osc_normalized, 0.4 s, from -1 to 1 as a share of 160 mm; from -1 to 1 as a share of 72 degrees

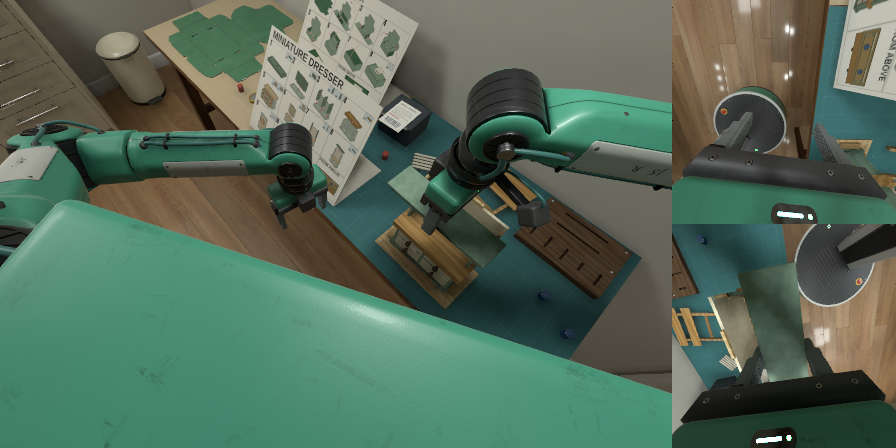R 405 -65 314, 1 0 -100, -86 51 -1, 56. L 423 204 142, 0 0 -100, 77 -64 0, 90. Base. Camera 116 21 752, 44 15 -89, 32 -95 0

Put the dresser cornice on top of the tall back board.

[-0.038, 0.016, -0.138, 0.000, 0.000, 0.000, 0.16, 0.000, 0.002, 0.000, 0.000, 0.000, 0.000, -0.64, 0.000, 0.000, 0.000]
